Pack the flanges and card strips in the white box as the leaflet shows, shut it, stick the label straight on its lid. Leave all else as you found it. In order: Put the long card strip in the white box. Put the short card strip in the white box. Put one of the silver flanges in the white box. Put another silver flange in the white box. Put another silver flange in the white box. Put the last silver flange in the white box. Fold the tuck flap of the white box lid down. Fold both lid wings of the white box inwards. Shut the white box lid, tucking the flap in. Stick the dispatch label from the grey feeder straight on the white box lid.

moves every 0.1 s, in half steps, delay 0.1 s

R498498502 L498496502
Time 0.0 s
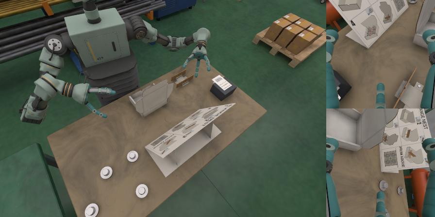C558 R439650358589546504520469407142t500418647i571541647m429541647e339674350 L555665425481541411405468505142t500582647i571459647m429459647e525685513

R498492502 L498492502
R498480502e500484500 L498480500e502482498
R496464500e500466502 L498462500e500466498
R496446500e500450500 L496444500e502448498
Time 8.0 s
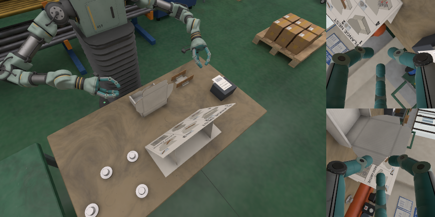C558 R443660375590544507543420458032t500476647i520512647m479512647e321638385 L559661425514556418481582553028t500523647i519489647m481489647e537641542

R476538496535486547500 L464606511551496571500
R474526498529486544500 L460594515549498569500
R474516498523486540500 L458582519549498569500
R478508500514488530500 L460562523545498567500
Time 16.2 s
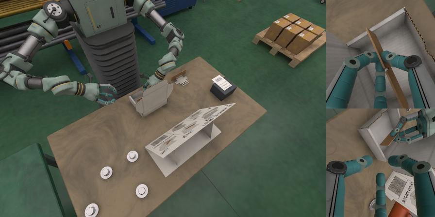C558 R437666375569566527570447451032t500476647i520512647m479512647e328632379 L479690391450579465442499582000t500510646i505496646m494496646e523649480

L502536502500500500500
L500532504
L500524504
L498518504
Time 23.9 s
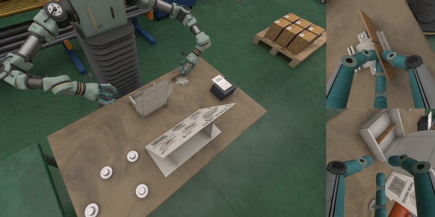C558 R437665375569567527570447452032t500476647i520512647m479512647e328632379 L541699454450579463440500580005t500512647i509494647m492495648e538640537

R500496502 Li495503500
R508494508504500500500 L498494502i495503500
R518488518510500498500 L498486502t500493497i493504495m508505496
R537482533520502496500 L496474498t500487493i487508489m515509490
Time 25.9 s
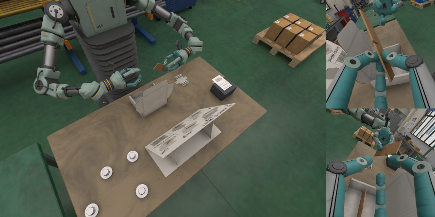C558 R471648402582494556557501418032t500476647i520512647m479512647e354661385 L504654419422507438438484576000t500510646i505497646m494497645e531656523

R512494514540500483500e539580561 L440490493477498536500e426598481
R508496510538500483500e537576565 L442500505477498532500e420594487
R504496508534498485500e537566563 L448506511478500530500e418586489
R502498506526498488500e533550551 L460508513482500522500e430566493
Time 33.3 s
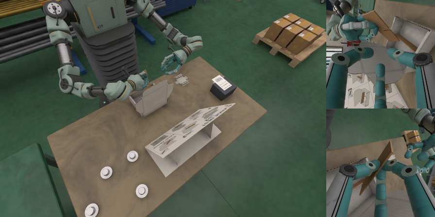C558 R478664405536553577592465481000t500491645i505504645m495504645e391648379 L508659418426539445486570570028t500522646i519489646m481489647e524664509

R498518502460480505500 L518500484483518462500
R500518502462480505500 L518500484483520462500
R500518500462480503500 L520500484483520462500
R498518498460480503500 L522500486483520462500
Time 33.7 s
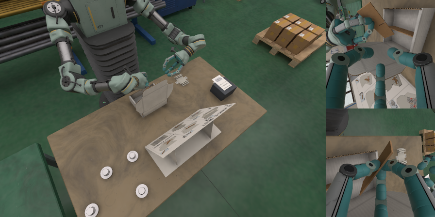C558 R478668405525571566594465501000t500491645i505504645m495504645e396643378 L512660415430550450511577562028t500522646i519489646m481489647e526659503

R498518500460480503500 L524500486483520462500
R498518500460480503500 L522500486483520464500
R496518502460480503500 L524500486485520464500
R496518500460480503500 L524500486485520464500e497482462
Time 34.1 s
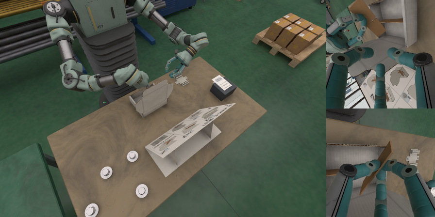C558 R478672404517586549593469521000t500491645i505504645m495504645e400639378 L516661412436560453536578551028t500522646i519489646m481489647e527656498

R498518502460480505500 L526498486485520462500e495484462
R498520502462480505500 L526498486485520462500
R498518502462480503500 L526498488487522462500
R496518500462480503500e524500512 L528496490487522462500
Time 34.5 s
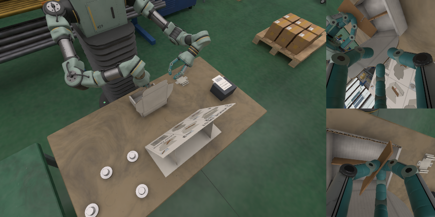C558 R478677403510596526589480541000t500491645i505504645m495504645e404636379 L523662409446571455561570537028t500522646i519489646m481489647e527653492

R496520502460480503500 L528496490489524464500
R496520502460480503500 L530496490489524464500
R498520502462482503500 L530496492491524468500
R498516500466482503500 L528496492492524470500
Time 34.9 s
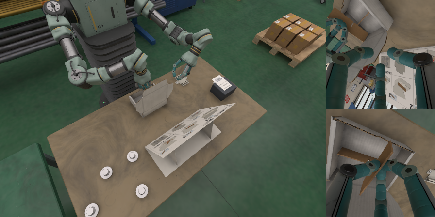C558 R478681403506600506584492554000t500491645i505504645m495504645e407636381 L528662408454578457578558524028t500522646i519489646m481489647e527649488

R496512500474488502500 L520496494494520478500
R496506500484492502500 L512496496496514486500
R496502502492496500500
L500496500
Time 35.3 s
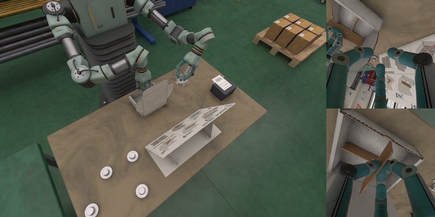C558 R478683402505600494581500559000t500491645i505504645m495504645e410636382 L532662407458581460585551514028t500522646i519489646m481489647e527647485

hold
hold
R498498500500500500500
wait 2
R498498498
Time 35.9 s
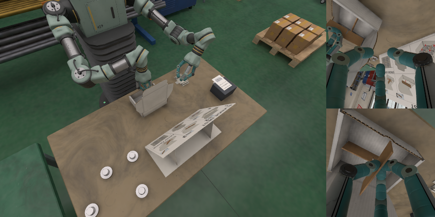C558 R478683402505600493580500560000t500491645i505504645m495504645e410636382 L532662407458581460585551514028t500522646i519489646m481489647e527647485

R498498496498502498500
R498502492
R498506492498504496500
R498510492
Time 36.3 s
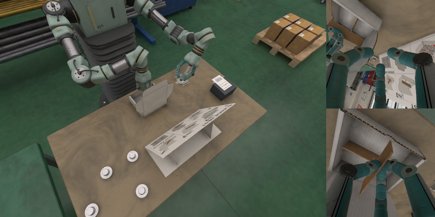C558 R478684401506600492581499558000t500491645i505504645m495504645e409637382 L532662407458581460585551514028t500522646i519489646m481489647e527647485

R498512496
R498514498
R498514500
R498516500
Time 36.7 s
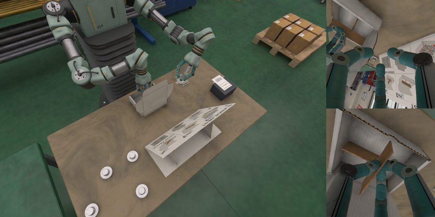C558 R478687400507599492582499558000t500491645i505504645m495504645e408639382 L532662407458581460585551514028t500522646i519489646m481489647e527647485

R496516500
R496520502
R496524502
R498526500
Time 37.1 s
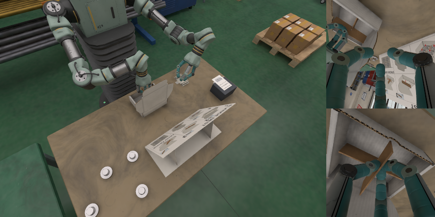C558 R478691400507599492581499558000t500491645i505504645m495504645e408642383 L532662407458581460585551514028t500522646i519489646m481489647e527647485

R498526500e498530514
R500524498e500530516
R500520500
R500514498
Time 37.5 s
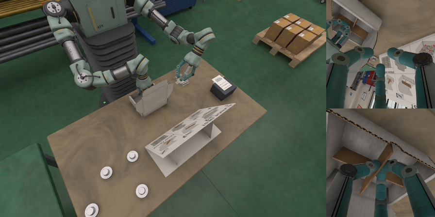C558 R478696400506599492581499558000t500491645i505504645m495504645e407647386 L532662407458581460585551514028t500522646i519489646m481489647e527647485

R498508500
hold
hold
hold
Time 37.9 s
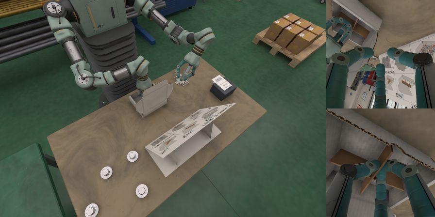C558 R479697400507599492581499558000t500491645i505504645m495504645e407648386 L532662407458581460585551514028t500522646i519489646m481489647e527647485

hold
hold
hold
R496498500
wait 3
Rt500521487i475485479m524485479
Rt500507496i491494494m509494494
Rt500499500i501500500m499500500
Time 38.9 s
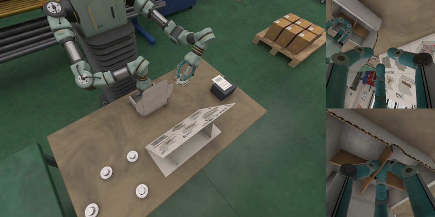C558 R478697400507599492581499558000t500491645i506504645m495504646e407648386 L532662407458581460585551514028t500522646i519489646m481489647e527647485

Rt500498500i502501500m498501500
Rt500497500i502501500m498501500
Rt500497499i503502499m497502499
Rt500496500i505502500m495502500
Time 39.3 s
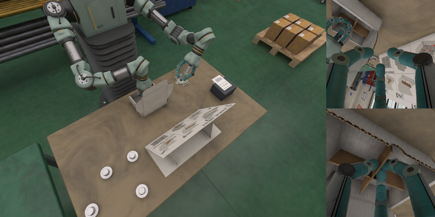C558 R478697400507599492581499558005t500487646i508505646m493506646e407648386 L532662407458581460585551514028t500522646i519489646m481489647e527647485

Ri505502501m494502501
R498496500t500499501
R498492500i502501501
R496486500
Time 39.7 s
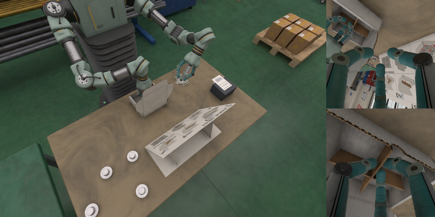C558 R478697400507599492581499558014t500484646i513507646m487507646e407648386 L532662407458581460585551514028t500522646i519489646m481489647e527647485

R496476500
R492468496
R480460484498498500500t500499500
R462458471
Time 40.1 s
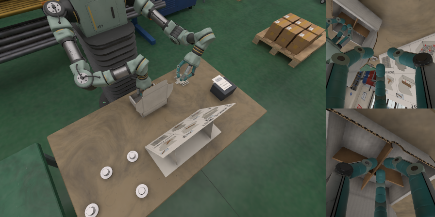C558 R478693399507599492581499558015t500485647i513508646m487508647e407644384 L532662407458581460585551514028t500522646i519489646m481489647e527647485

R437458451500496500500
R419464435500494502500e421480459
R405470423500494502500e407488461
R399476420500494502500e401492468
